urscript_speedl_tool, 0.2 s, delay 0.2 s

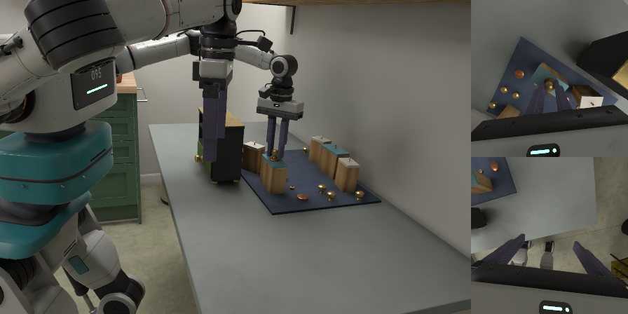R -28 236 690, 0 100 0, -9 0 -100, 128. L 144 377 1030, 0 100 -1, -85 1 53, 24. Base. Camera 497, 2 36 93, 100 -6 0

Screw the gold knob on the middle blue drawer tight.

speedl(in_tool([0.000, 0.000, 0.000, 0.00, 0.00, 0.00]), a=5) # right
rq_move(0) # right
speedl(in_tool([-0.001, 0.003, 0.005, 0.04, 0.01, 2.14]), a=5) # left
rq_move(232) # left
set_base([0.000, 0.000, 0.00])
